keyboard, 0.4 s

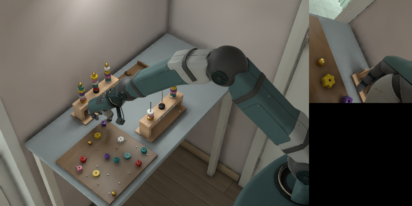R -169 1039 863, 5 98 18, -97 0 25, 15, tips 15 26 125, 16 67 125, 6 43 74. Base. Camera 1090, 1 74 67, 100 -2 0

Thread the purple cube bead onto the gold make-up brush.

> d1 f20 w3 x1
